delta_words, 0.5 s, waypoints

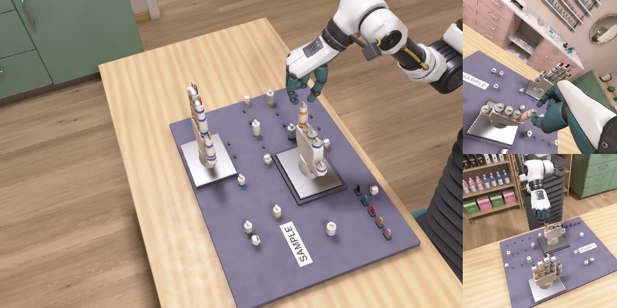R 92 706 749, -7 100 -2, -98 -7 -20, 9, tips 15 29 124, 15 63 125, 7 43 70, -10 40 64, -22 39 57. Base. Camera 1783, -7 76 65, 100 9 0

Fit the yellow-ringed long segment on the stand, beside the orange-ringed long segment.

R left 20 down 17 away 67 tipaway 0 close 1t500501500i500499500m500500503r500500502l500500502 B500500500
